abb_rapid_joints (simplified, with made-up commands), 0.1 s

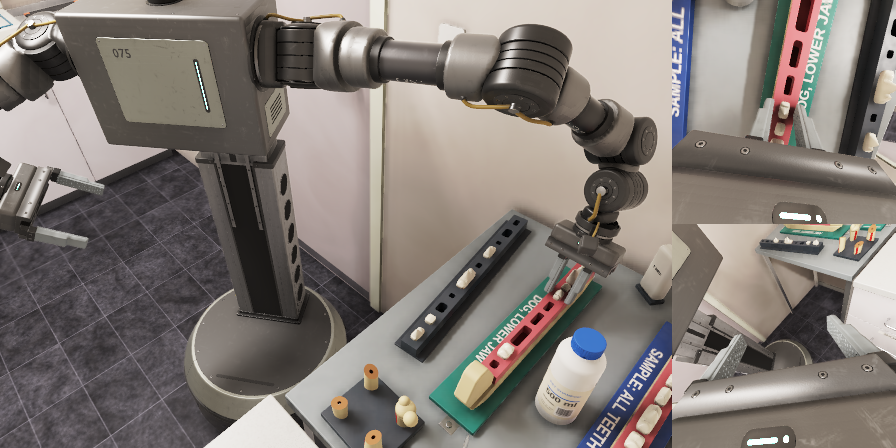R joints 62 41 -50 129 -65 23 -101, 355 -71 252, -31 79 -52, 95 28 -15, 110. L joints 114 64 118 71 66 23 -79, 237 752 71, 28 -21 -94, -59 -81 0, 28. Torso joints 755. Base. Camera 874 498 764, -72 -18 -66, -20 98 -5
T_ROB_R: MoveAbsJ [61.8,41.4,-50.2,128.7,-65.4,23.3,-100.5], v10, fine, tool0;
T_ROB_R: g_MoveTo 110.0;
T_ROB_L: MoveAbsJ [114.4,63.8,117.8,70.6,66.4,22.9,-79.1], v10, fine, tool0;
T_ROB_L: g_MoveTo 28.1;
Set_torso [755.5];
Set_base [0.0,0.0,0.0];

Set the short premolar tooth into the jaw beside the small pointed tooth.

T_ROB_R: MoveAbsJ [61.8,41.4,-50.2,128.7,-65.4,23.3,-100.6], v10, fine, tool0;
T_ROB_L: MoveAbsJ [114.6,63.7,117.4,70.6,66.6,23.0,-79.0], v20, fine, tool0;
T_ROB_L: g_MoveTo 28.3;
Set_base [-0.1,0.0,0.0];
